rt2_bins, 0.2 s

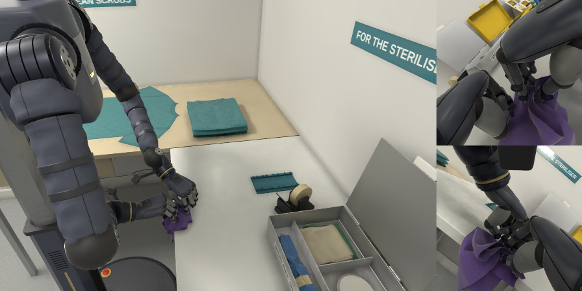R 272 -98 882, 57 6 -82, 81 8 58, 1, tips 15 34 125, 22 51 126, 3 50 126, -13 47 122, -28 49 109. L 325 -87 865, 19 -29 -94, -52 78 -34, 0, tips 21 -45 81, 17 -48 125, 6 -44 74, -10 -40 67, -22 -39 60. Base. Camera 236 -794 1611, 23 80 -56, 96 -28 -1

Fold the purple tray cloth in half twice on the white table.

0 133 129 128 128 128 128 255 128 128 128 128 128 128 128 128 128 128 128 128 128 128 128 134 128 129 128 128 128 255 128 128 128 128 128 128 128 128 128 128 128 128 128 128 128 128 128 128
